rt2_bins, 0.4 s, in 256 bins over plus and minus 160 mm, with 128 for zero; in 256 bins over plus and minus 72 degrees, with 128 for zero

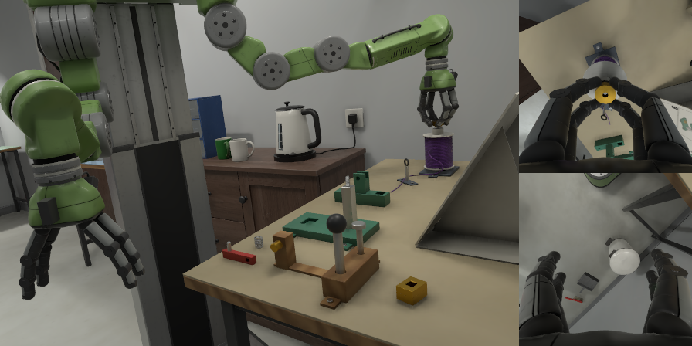R 461 -314 80, 0 0 -100, 57 82 0, 126, tips 18 -74 147, 18 74 147, -18 74 147, -18 -74 147. L 380 703 155, 0 0 -100, 100 -5 0, 10, tips 19 12 147, 18 -13 147, -18 -13 147, -18 13 147. Base. Camera 1053 -365 322, -82 52 -22, 55 82 -12

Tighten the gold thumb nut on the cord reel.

0 128 128 128 128 128 128 0 128 128 128 128 128 128 128 128 128 128 128 128 128 128 128 128 128 55 255 128 124 125 128 136 124 128 135 124 128 120 124 128 128 128
